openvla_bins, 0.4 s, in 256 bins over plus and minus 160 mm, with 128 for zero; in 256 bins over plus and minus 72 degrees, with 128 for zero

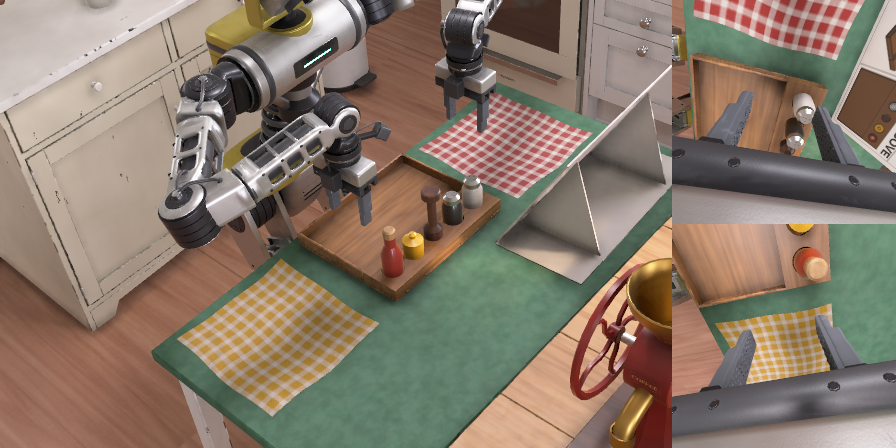R 25 -26 1714, 12 73 67, 73 40 -56, 64. L 257 -207 1885, 11 73 68, 73 40 -56, 64. Base. Camera 1320, -12 -74 -67

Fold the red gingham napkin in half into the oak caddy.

129 128 129 128 128 128 149 129 128 129 128 128 128 149 60 122 145
